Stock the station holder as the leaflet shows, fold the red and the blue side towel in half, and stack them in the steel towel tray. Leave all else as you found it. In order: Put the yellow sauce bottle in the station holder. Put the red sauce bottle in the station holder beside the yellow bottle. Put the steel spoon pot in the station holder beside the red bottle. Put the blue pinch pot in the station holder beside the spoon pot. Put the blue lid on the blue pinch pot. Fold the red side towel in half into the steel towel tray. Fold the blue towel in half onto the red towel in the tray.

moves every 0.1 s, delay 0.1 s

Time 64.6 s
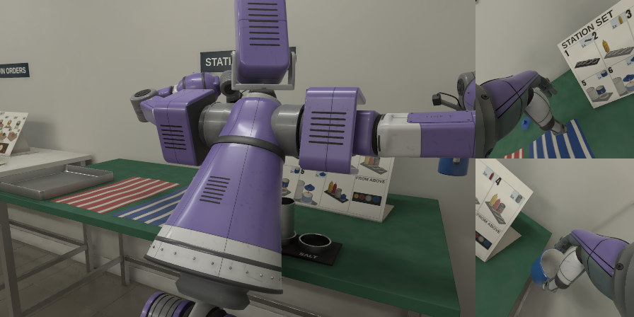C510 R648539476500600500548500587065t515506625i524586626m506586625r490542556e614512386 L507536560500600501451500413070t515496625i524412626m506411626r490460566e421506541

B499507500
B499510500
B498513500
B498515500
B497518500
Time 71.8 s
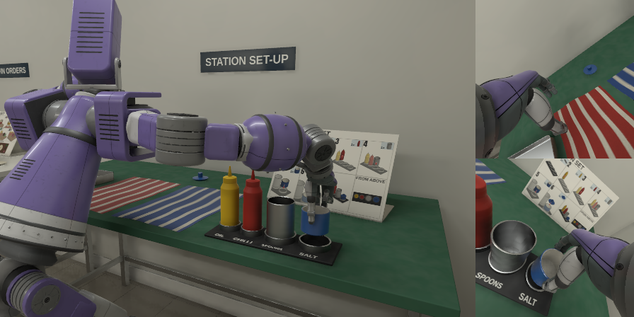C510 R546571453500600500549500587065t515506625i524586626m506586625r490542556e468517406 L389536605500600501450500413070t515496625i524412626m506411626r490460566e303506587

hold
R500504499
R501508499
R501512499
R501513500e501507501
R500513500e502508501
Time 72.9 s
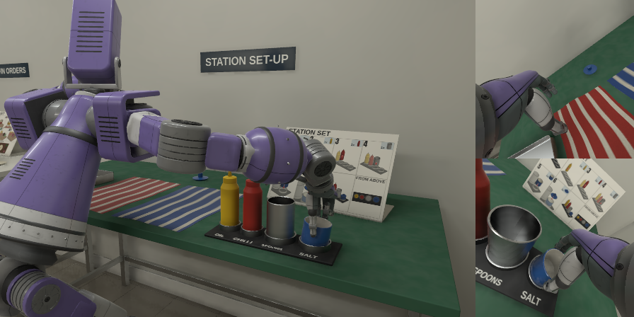C510 R547580452501600500550500587065t512506624i523586626m506586626r490542556e469521407 L389536605500600500450500413070t515496625i524412626m506411626r490460566e303506587

hold
hold
hold
hold
Rt501509500i499495500m500495500
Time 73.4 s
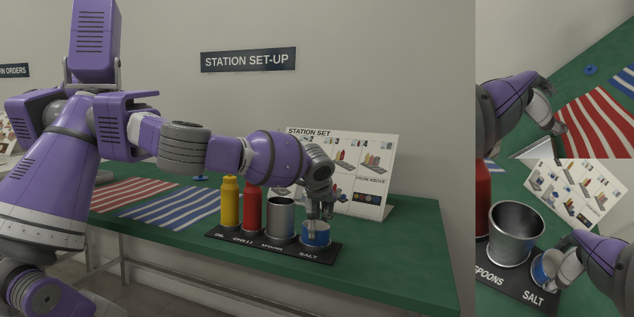C510 R546582453500600500549500587065t514506624i524586626m506586625r490542556e469521407 L389536605500600501450500413070t515496625i524412626m506411626r490460566e303506587

Rt499500500i500499500m500499500
Rt500499500i500501500m500501500
R500500499t500499500i500502500m500502500
Rt500498500i500502500m500502500
Rt500497500i500503500m500503500
Rt500498500i500502500m500503500r500499502
Rt500494500i500507500m500508500r500499505
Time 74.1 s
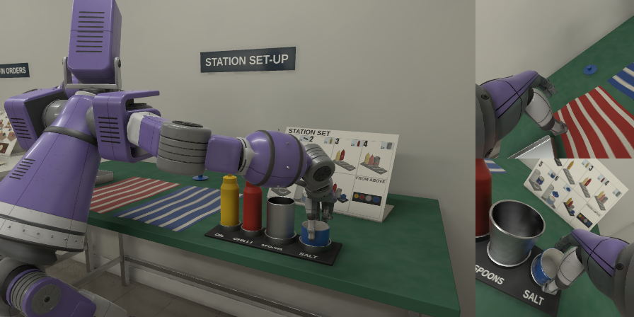C510 R546582452500600500549500587073t514502624i524590626m506589625r490542556e469521407 L389536605500600501450500413070t515496625i524412626m506411626r490460566e303506587

Rt501494500i500507500m500508500r500498506
Rr500499506
Rr500500505
Ri500501500r500500503
Rr500500502
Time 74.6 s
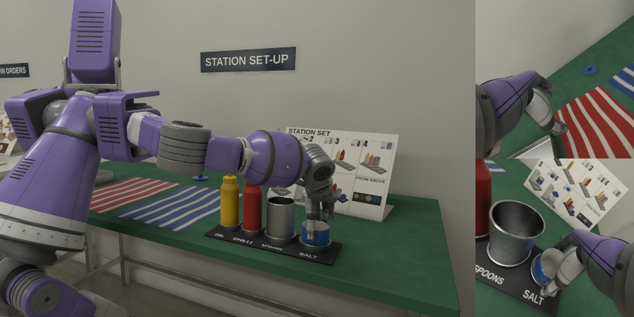C510 R546582452500600500549500587087t515496624i524597626m506598625r490540565e469521407 L389536605500600501450500413070t515496625i524412626m506411626r490460566e303506587

hold
hold
R500495500 L496503502
R500488500 L491507504
R499476501 L483513509
R498467503t500503500i500499500m500497500 L476519513
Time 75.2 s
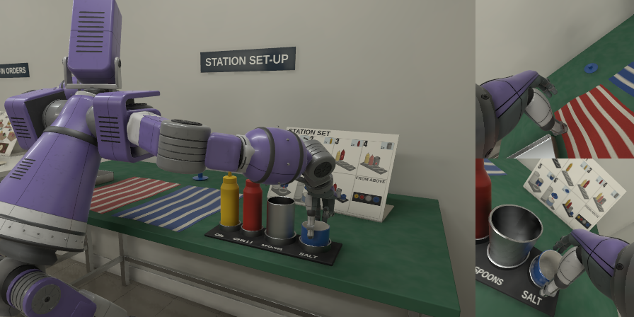C510 R546577453500600500549500587087t515496624i524598626m506598625r490540566e468519406 L386539607500600501450500413070t515496625i524412626m506411626r490460566e299508585

R494459510t500508500i500493500m500492500 L468526517
R489457520t500512500i500490500m500488500 L464529518
R483462531t500511500i500490500m500488500 L465527518
R479469540t500511500i500490500m500488500 L470523516500499500500
R477477544t500511500i500490500m500490500e502491502 L480516511
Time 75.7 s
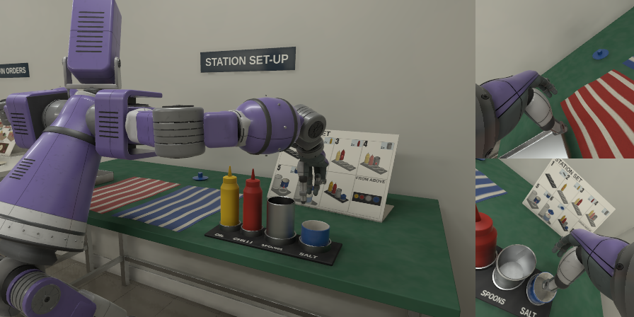C510 R540558465500600499549500587059t515510625i524585626m506582625r490540566e467511406 L370552616500600500450500413070t515496625i524412626m506411626r490460566e286514572

R475480547i500490500m500495500 L489510506
R475482547t500502500i500495500m500497500 L495504503500500500500
R475483547t500498500
R474488549t500504499i499497499m500496499r500500499
R474495549t500501500i500499500m500499500r500500501e519499513 L500500500
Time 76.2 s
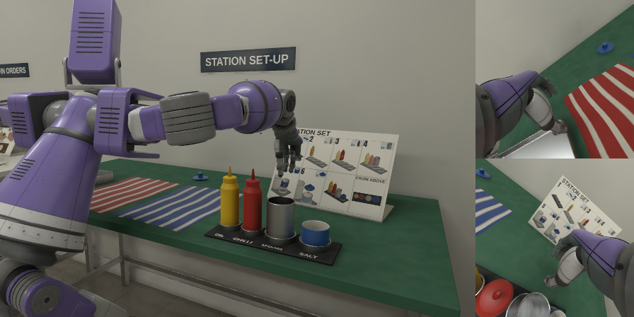C510 R528549490500600499549500587044t515516624i524575626m506575625r490540566e472506410 L366555618500600500451500413070t515496625i524412626m506411626r490460566e284515570

R474502549t500503500i500498500m500499500r500500501
R474506549t499500500i500501500m500501500
R473509549m500501500
R473510550
R474510549r500500499
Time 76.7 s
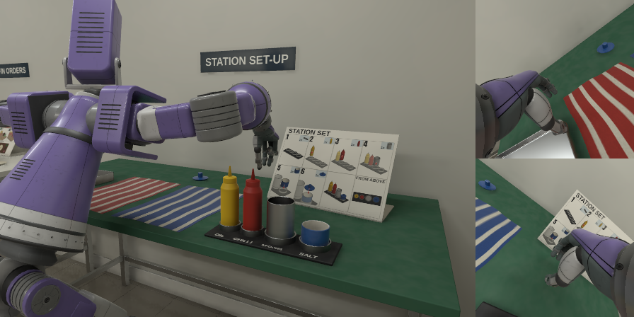C510 R515552515500600499549500587042t515518624i524575625m506575625r490540567e487508421 L366555618500600500451500413070t515496625i524412626m506411626r490460566e284515570

R473510549
R473510550
R473510550
R473510550
R473509550501500500500
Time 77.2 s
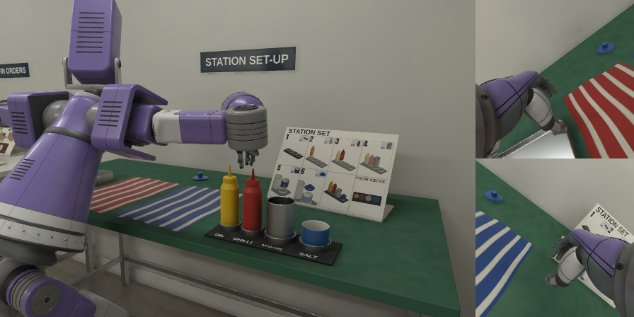C510 R502557541500600500549500587042t515518624i524575625m506575625r490540566e503517446 L366555618500600500451500413070t515496625i524412626m506411626r490460566e284515570

R474509549e514519558
R473510549
R473510550
R473510549
R473510550
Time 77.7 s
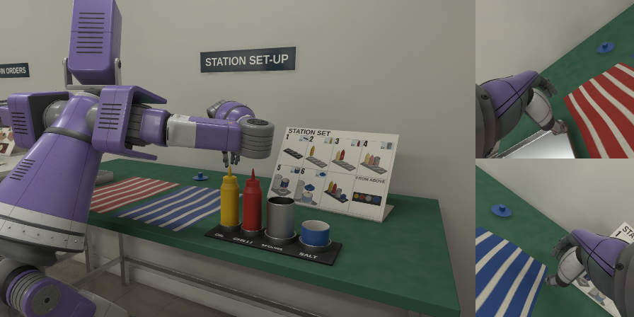C510 R489562567500600500549500587042t515518624i524575625m506575625r490540566e507527477 L366555618500600500451500413070t515496625i524412626m506411626r490460566e284516570

R473509550
R474509548e485506554 L500501500
R473510549
R474510549
R474510548 L500500500
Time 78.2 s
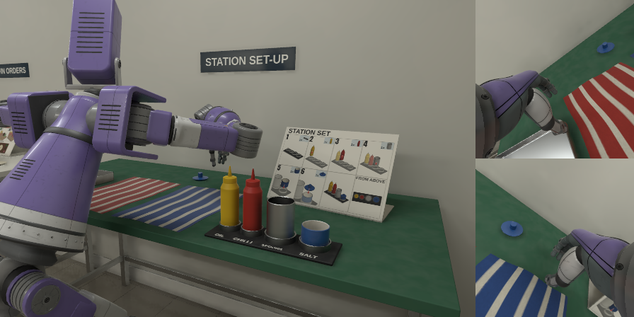C510 R476567593500600500549500587042t515518624i524575625m506575625r490540566e500532506 L366555618500600500451500413070t515496625i524412626m506411626r490460566e284515570

R473510549
R473509550
R474509550e466499541
R475509548e464497538
R478508542e464497534
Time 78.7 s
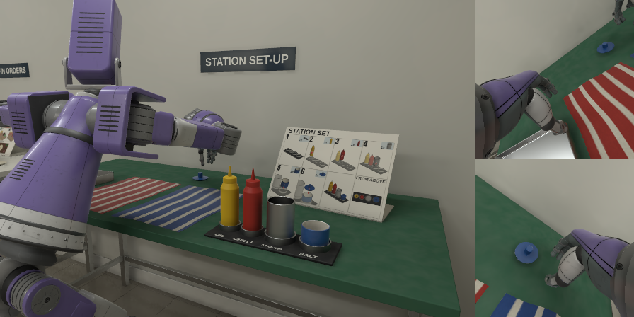C510 R464572619500600500549500587042t515518624i524575625m506575625r490540566e484532529 L366555618500600500451500413070t515496625i524412626m506411626r490460566e284515570

R481507536
R487504526
R492503516
R498502507
R500501503
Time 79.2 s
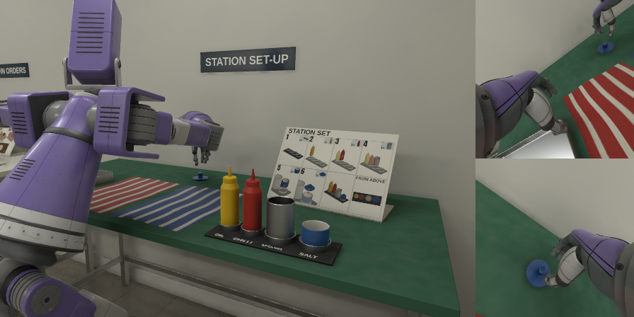C510 R458574631500600500549500587042t515518624i524575625m506575625r490540566e472532539 L367555618500600500451500413070t515496625i524412626m506411626r490460566e284515570

hold
R500500500
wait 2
R500503500t500501500
R500508501t501505500i500497500m500498500
R500516501t500502500i500498500
R500522501t500502500
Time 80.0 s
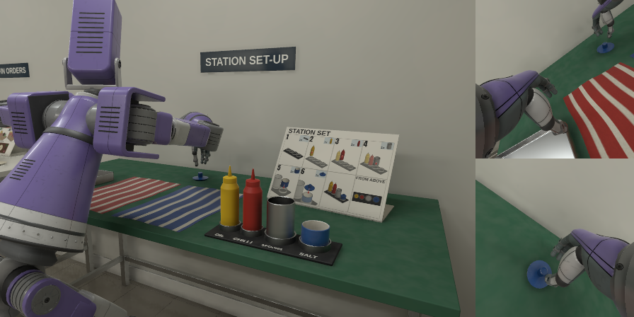C510 R458576632500600500549500587038t515521624i524574625m506574625r490540566e471533539 L366555618500600500451500413070t515496625i524412626m506411626r490460566e284515570

R500525501500499500500t500507499i500496499m500496499r500500498
R500524500t500503500i500496500m500496500r500500501
R500518500t500503500i500496500m500496500r500500501
R499512500t500502501i500497501m500496501
R499505501i500496500m500496500
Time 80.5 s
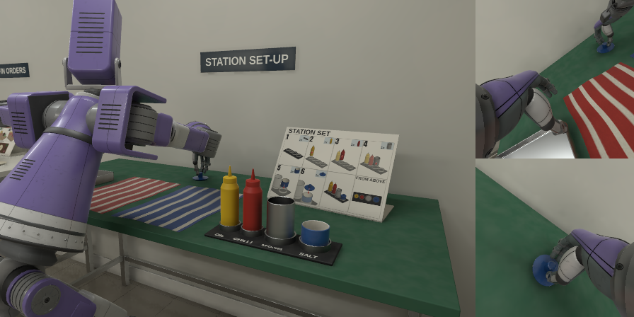C510 R458587632500600500549500587029t515525624i524569625m506569625r490540566e470539538 L367555618500600500451500413070t515496625i524412626m506411626r490460566e284515570

R500502500t500501500i500498500m500499500
Rt500505499i500497499m500497499r500500499
Rt500502500i500498500m500498500r500500499
Rt500504500i500496500m500496500r500500501
Rt500503500i500496500m500496500r500500501
